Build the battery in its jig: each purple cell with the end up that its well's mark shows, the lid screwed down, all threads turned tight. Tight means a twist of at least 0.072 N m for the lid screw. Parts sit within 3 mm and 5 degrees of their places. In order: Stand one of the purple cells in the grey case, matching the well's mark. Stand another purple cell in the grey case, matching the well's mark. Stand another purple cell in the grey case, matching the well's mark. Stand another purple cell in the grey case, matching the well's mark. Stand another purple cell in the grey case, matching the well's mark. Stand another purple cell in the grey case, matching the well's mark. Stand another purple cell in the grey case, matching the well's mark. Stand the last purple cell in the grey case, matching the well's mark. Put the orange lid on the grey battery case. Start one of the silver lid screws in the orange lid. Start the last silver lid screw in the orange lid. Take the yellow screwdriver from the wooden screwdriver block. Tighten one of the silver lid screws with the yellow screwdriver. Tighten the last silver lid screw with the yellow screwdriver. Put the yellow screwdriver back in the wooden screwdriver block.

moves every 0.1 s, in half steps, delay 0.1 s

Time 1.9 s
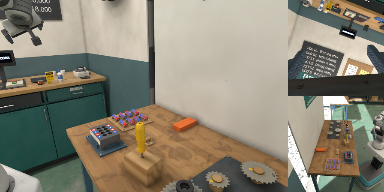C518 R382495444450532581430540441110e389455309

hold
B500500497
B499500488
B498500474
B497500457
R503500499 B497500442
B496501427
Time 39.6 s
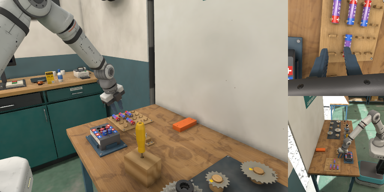C518 R469591468508593535571470564027e433480385

R524530599522506576500
R526532597534500569500
R524536582538500553500
R518542557527502532500
R509538530515504514500
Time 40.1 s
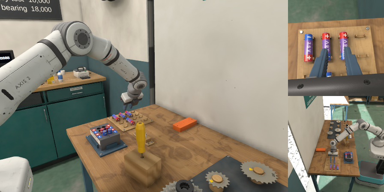C518 R476598490464577553581498558027e450503394

R500522512506502506500
hold
hold
hold
hold
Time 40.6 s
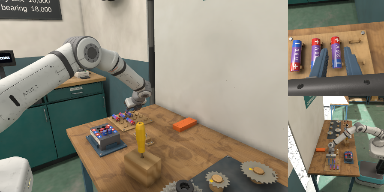C518 R477603494460571558583500557027e454511396

hold
R498500499
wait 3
R500504500
R500508500
R500516500
R500522500
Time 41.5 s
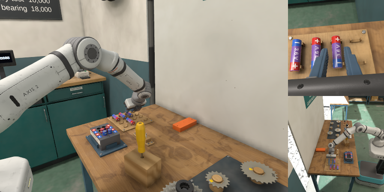C518 R477604494460571558582500557027e454511397

R500520500
R500514500
hold
hold
hold
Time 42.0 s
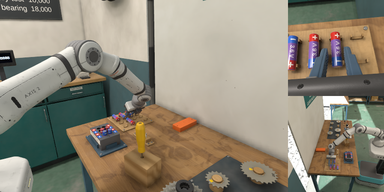C518 R477608494460571558582500557027e454514398

R500500500501498498472
hold
R500500500500500500500
hold
hold
hold
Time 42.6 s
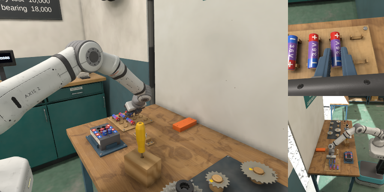C518 R477608494460571558582500557016e454514398

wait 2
R498472496
R495444490498498496500
R484430466488496485500
R476438442475494472500
R472452425469496449500
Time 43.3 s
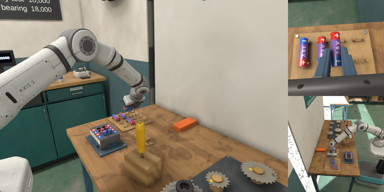C518 R475598489464576554581498558016e452505395

R475462417468498427500
R473466416480492420500
R474468419488486426500
R467474415483476441500
R459480412467470455500
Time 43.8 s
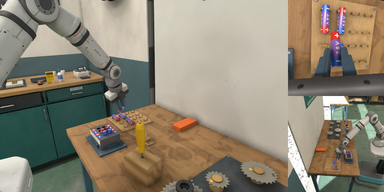C518 R468589469512592537566465567016e431478383

R461486406446470458500
R467490403429476452500
R470490402425478442500
R472488403432474432500
R472492413446472437500
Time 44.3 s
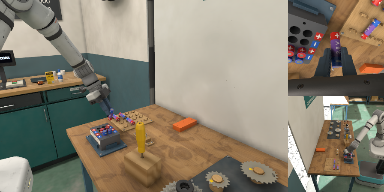C518 R459585445547588496534486593016e416471380

R477506435466476457500
R484516461482486479500
R493512481493494493500
hold
hold
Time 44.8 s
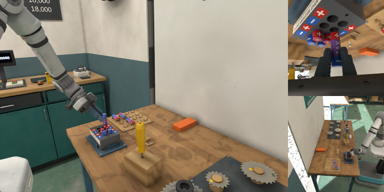C518 R455587433570571488518500598016e407472383

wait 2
R500504500
R500508500497500501500
R502516501
R502520501500500500500
R500524500
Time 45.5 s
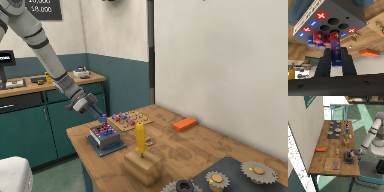C518 R455588433569571487518501598016e407473385

R498526499
R498526499
R500524500
R500518500
R500512500
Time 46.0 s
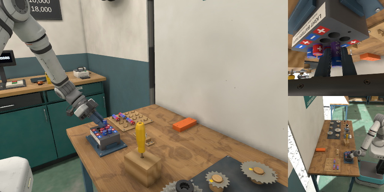C518 R455595433570571487518500598016e408476389

hold
hold
R500500500
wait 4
R502498501
hold
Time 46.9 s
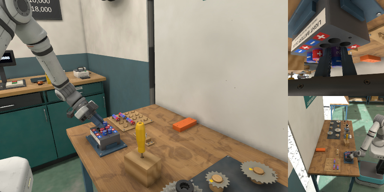C518 R455596433570571487518500598016e408477390

hold
R500500500
hold
R500500500500500500510
R500500500500500500507
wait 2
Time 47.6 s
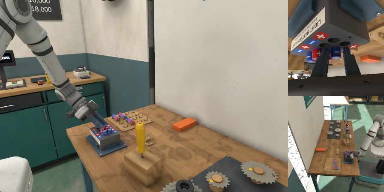C518 R455596433569571487518500598026e408477390

R500486500
R500464500
R503450507503504502500
R508456524509508508500
R516474546520516525504
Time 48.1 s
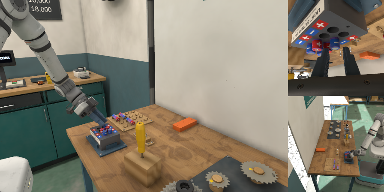C518 R455591434569571487519500598023e408474386

R518494564534524548500
R518504576551526561500
R515508584564522563500
R516508586569522556500
R521508585563524545500
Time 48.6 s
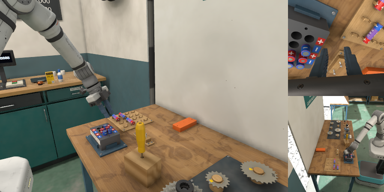C518 R459589450535594505540480589027e417471380

R525510583551526540500
R524516577531528544500
R520520572518524554500
R515524574513516568500
R512526574521510575500
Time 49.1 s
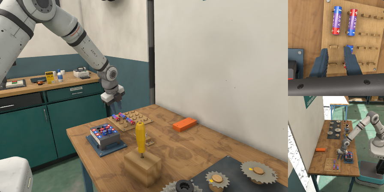C518 R465593472497593537572477565027e434482386

R513528572529508569500
R514534564532508554500
R510540544523506531500
R505538525512506515500
R501522510
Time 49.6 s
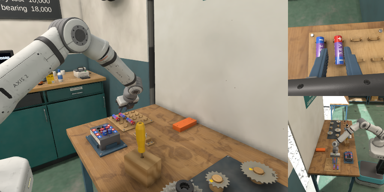C518 R468600486462574555582499558027e448499393

hold
R498500499502500501500
hold
hold
R501504498
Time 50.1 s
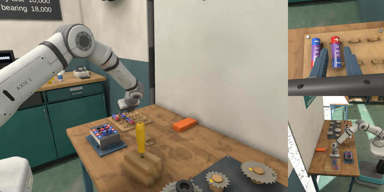C518 R468603488461572558583500556027e449502394

R499510497
R500518500
R500522500
R500518500
R500512500
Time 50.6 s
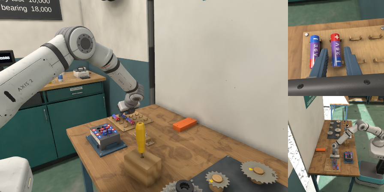C518 R468606488461572557582500557027e450504395

R498506499
hold
hold
R500500500500498500472
R500500500
